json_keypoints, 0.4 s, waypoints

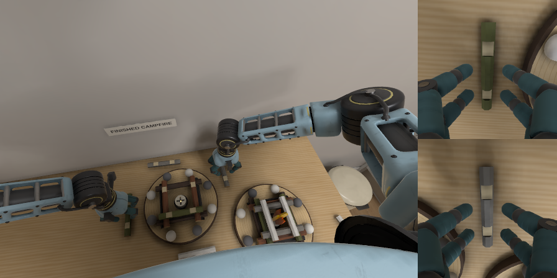R 409 -127 805, 0 -1 -100, 1 -100 1, 33, tips 19 -25 131, 19 25 131, -19 25 131, -19 -25 131. L 317 232 806, -1 0 -100, -1 -100 0, 34, tips 18 25 131, 19 -25 132, -19 -25 131, -19 25 131. Base. Camera 122 -12 1463, 54 -11 -84, -19 -98 0
{"right": {"points": [408.7, -126.0, 925.1, 408.9, -100.0, 804.9, 409.3, -153.4, 805.2], "thumb": [18.7, -24.8, 130.6], "index": [18.6, 24.8, 131.3], "middle": [-18.6, 25.0, 130.9], "ring": [-18.6, -25.3, 131.2]}, "left": {"points": [317.9, 231.9, 926.0, 317.1, 204.6, 806.1, 317.5, 258.7, 806.0], "thumb": [18.2, 25.2, 131.2], "index": [18.6, -25.1, 131.6], "middle": [-18.6, -25.4, 131.4], "ring": [-18.6, 24.9, 131.2]}, "base": [0.0, 0.0, 0.000]}

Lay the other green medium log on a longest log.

{"right": {"points": [408.7, -126.2, 925.0, 408.9, -100.0, 804.9, 409.3, -153.5, 805.2], "thumb": [18.7, -25.7, 130.6], "index": [18.6, 24.7, 131.2], "middle": [-18.6, 25.5, 130.9], "ring": [-18.6, -25.4, 131.2]}, "left": {"points": [318.3, 231.9, 924.7, 317.3, 205.0, 804.6, 318.4, 259.3, 804.7], "thumb": [18.2, 25.0, 131.2], "index": [18.6, -24.8, 131.6], "middle": [-18.6, -25.7, 131.4], "ring": [-18.6, 25.3, 131.2]}, "base": [-0.2, -0.1, 0.000]}
